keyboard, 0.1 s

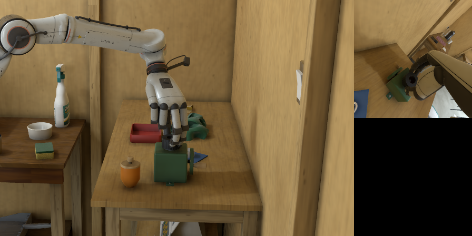R 1 597 1678, -1 100 0, 38 0 -93, 49, tips 22 30 176, 34 100 178, 9 101 177, -14 58 81, -31 59 73. Camera 726, 1 30 95, 100 -3 0

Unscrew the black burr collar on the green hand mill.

> q9 x15
